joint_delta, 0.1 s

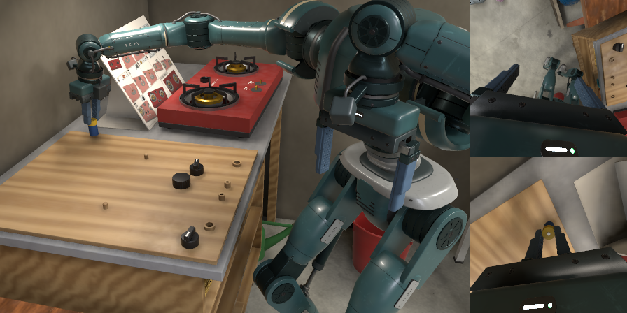R joints 83 62 -87 56 -98 80 49, 529 -569 76, 9 -13 -99, -81 -58 0, 24. L joints 119 70 -89 127 -64 106 -107, 316 272 269, 0 0 -100, 22 -98 0, 110. Torso joints 349. Base. Camera 699 643 586, -41 -78 -48, -89 46 0

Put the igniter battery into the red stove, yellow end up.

R522577507638493540557476 L500500500501500500500500
